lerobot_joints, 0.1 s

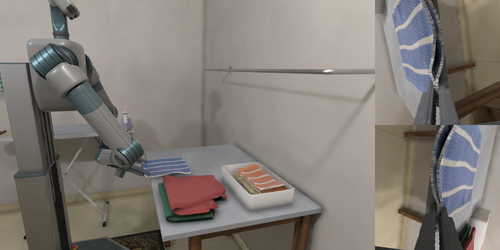R joints 37 7 -123 100 -24 -105 29, 400 21 811, 87 0 -50, 50 0 87, 7. L joints 19 42 -99 113 -47 -83 19, 396 197 811, 87 1 -50, -50 -1 -87, 6. Torso joints 892. Base. Camera 347 -1183 1392, 22 94 -24, 97 -23 0
{"right_j1.pos": 36.8, "right_j2.pos": 7.1, "right_j3.pos": -122.6, "right_j4.pos": 99.6, "right_j5.pos": -24.3, "right_j6.pos": -105.4, "right_j7.pos": 28.6, "right_grip.pos": 5, "left_j1.pos": 19.0, "left_j2.pos": 41.6, "left_j3.pos": -99.5, "left_j4.pos": 112.9, "left_j5.pos": -47.4, "left_j6.pos": -82.5, "left_j7.pos": 19.1, "left_grip.pos": 5, "t1.pos": 891.9, "forward.pos": 0.0, "left.pos": 0.0, "turn_left.pos": 0.0}

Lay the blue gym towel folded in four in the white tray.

{"right_j1.pos": 37.2, "right_j2.pos": 7.8, "right_j3.pos": -121.4, "right_j4.pos": 101.5, "right_j5.pos": -24.0, "right_j6.pos": -105.5, "right_j7.pos": 27.5, "right_grip.pos": 4, "left_j1.pos": 19.8, "left_j2.pos": 42.0, "left_j3.pos": -99.2, "left_j4.pos": 114.5, "left_j5.pos": -45.8, "left_j6.pos": -82.9, "left_j7.pos": 17.5, "left_grip.pos": 4, "t1.pos": 891.5, "forward.pos": -0.1, "left.pos": 0.0, "turn_left.pos": 0.0}
